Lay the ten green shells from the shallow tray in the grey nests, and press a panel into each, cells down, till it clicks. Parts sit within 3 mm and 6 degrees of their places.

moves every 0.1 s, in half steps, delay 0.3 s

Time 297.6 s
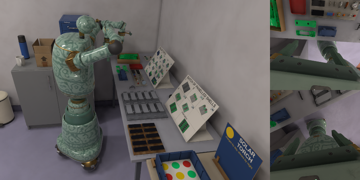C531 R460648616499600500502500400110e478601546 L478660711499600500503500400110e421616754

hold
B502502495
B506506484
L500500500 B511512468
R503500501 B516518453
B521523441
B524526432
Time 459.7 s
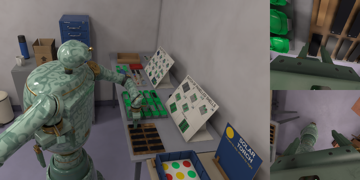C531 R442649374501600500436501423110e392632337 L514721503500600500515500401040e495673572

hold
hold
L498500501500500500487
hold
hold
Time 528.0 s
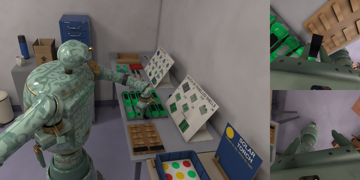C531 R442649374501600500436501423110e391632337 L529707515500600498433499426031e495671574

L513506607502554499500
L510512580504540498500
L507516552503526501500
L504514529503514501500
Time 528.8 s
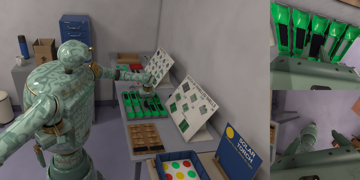C531 R442649374501600500436501423110e391632337 L534710550500600500402500481031e476671591

hold
L499512503
L500526504
L499526503e492524490
L500520500
L500510500500500500500
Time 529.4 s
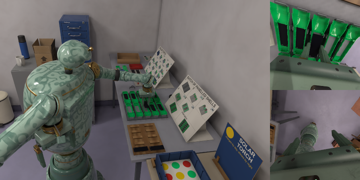C531 R442649374501600500436501423110e392632337 L534711551500600500402500481031e475671591

L498506501
hold
hold
L499498498500500500510
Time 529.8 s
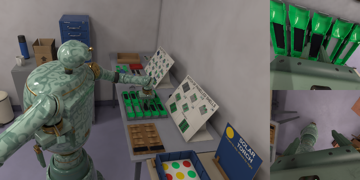C531 R442649374501600500436501423110e392632337 L534716551500600500402500481031e474675589

L499496498500500500507
hold
hold
hold
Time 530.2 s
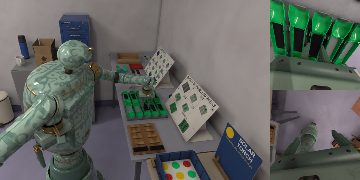C531 R442649374501600500436501423110e392632337 L534716551500600500402500481041e474675589

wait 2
L498498501500500500462
hold
L498506501
L498516501
L500522500
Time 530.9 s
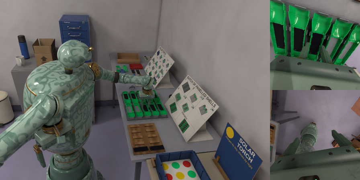C531 R442649374501600500436501423110e392632337 L534716551500600500402500481032e474675589

L500520500
L498518501
L498522501
hold
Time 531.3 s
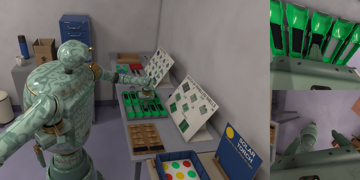C531 R442649374501600500436501423110e392632337 L534718551500600500402500481000e473676589

L500516500
L500490500
L500466500e508478510
L500462500
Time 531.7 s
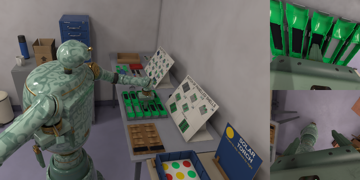C531 R441649374501600500436501423110e392632337 L534718551501600500402501481000e473677588

hold
hold
hold
hold
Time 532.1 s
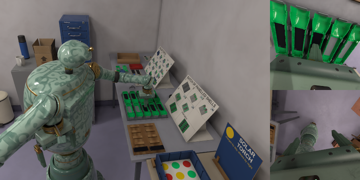C531 R442649374501600500436501423110e392632337 L534714551500600500402500481000e475674590

hold
L498488501500500500540
L500478496
L504474479500490500500
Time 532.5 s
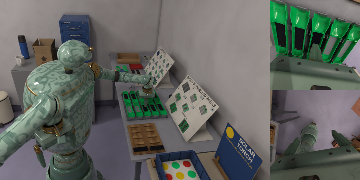C531 R442649374501600500436501423110e391632337 L534713551500600500402500481000e475673590

L505478455500478500500
L509484429500466500500
L513492408499456498500e555508455
L516496389497446499500e565512438
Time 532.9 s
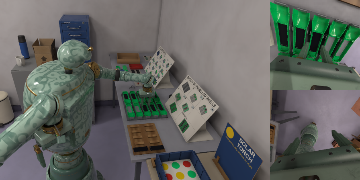C531 R442648374501600500436501423110e391632337 L534710549500600500402500478040e477671590

L516498374498440501500e570508425
L518498367498438501500e573502415
L518498367499436498500e568500408
L518498367499436498500e561498403
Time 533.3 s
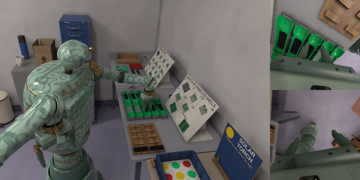C531 R442649374501600500436501423110e392632337 L536708531500600500413500450040e488671581

L518498367497436499500e554494397
L518500367497436499500e548492393
L516500367497436499500e539488386
L516500367497436499500e528486382
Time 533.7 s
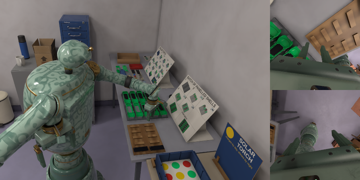C531 R442649374501600500436501423110e392632337 L540708504500600501444501417040e502671562

L515500370497438499500e519484379
L514508388497446499500e507490393
L511516413497458499500e498496414
L505522446497472499500e495506446
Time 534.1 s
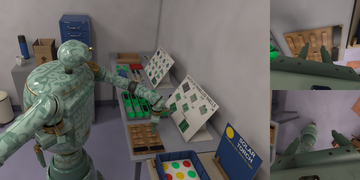C531 R442649374501600500436501423110e392632337 L544708476500600501487501401040e511668538

L503524471497486499500
L502520488497494499500
hold
L498504501
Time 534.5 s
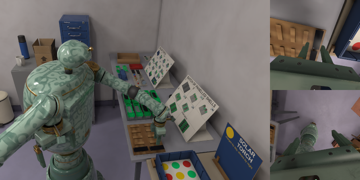C531 R442649374501600500436501423110e392632337 L546710457500600501518501402040e511666520

hold
hold
hold
L503512501
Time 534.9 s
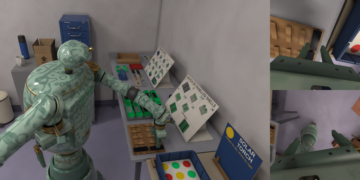C531 R442649374501600500436501423110e392632337 L546713456500600500521500402040e511667518

L505526502
L505534502
L503532501
L500524500
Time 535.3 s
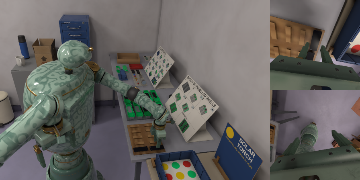C531 R442649374501600500436501423110e392632337 L546714456500600500521500402040e510668518

L498518501
L498512501
L500506500
hold
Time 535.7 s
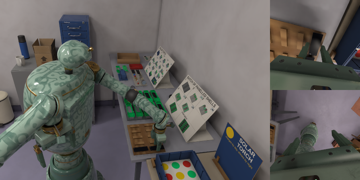C531 R442649374501600500436501423110e392632337 L547720456500600500521500402040e509671517

hold
hold
hold
L501500502500500500487
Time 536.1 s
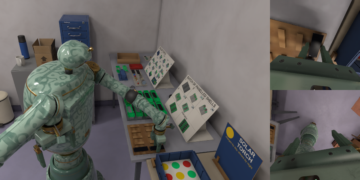C531 R442649374501600500436501423110e392632337 L547722456500600500521500402040e508671517

hold
L498498501
hold
L498498501500500500493
L500494500500500500504
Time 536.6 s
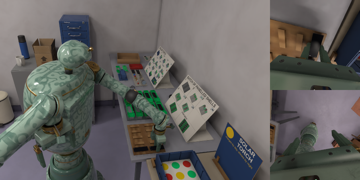C531 R442649374501600500436501423110e392632337 L547722456500600500521500402031e508671517

L500488500
L500472500
L499458503500502500500
L494444518500508500500
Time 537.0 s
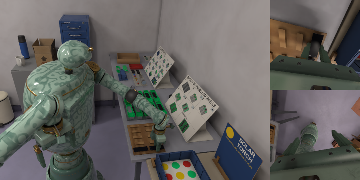C531 R442649374501600500436501423110e392632337 L547722456500600500521500402031e509671518

L488438538500518500500
L477452575501536502500
L468474605503552501500
L462492622503560501500e483516620
